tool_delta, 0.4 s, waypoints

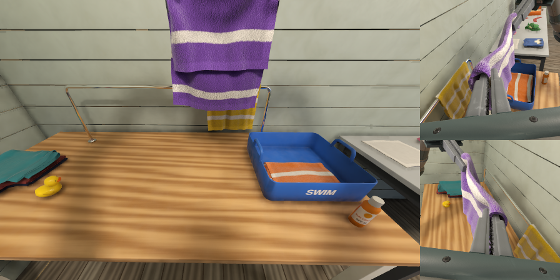R 147 -124 459, -85 37 37, 39 0 92, 3. L -84 -122 460, 87 37 33, 36 1 -93, 5. Base. Head 0 32. Camera 511, 0 53 85, 100 0 0

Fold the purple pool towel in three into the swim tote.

R500500500500500500497 L500500501500500500499 B493374497
